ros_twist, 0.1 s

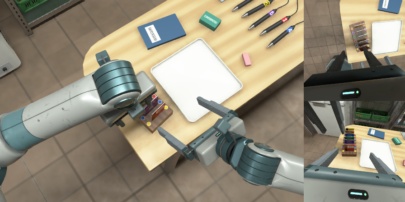R 642 99 118, 49 61 -62, 75 -66 -5, 128. L 621 224 155, 14 -4 -99, 73 -67 13, 74. Camera 369 138 936, 35 5 -94, 17 -99 0

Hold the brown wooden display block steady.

right_twist: {linear: {x: -0.016, y: 0.068, z: -0.068}, angular: {x: 0.15, y: -0.24, z: 0.23}}
right_gripper: {position: 0.128}
left_twist: {linear: {x: 0.084, y: -0.140, z: -0.031}, angular: {x: 0.12, y: 0.39, z: 0.27}}
left_gripper: {position: 0.074}
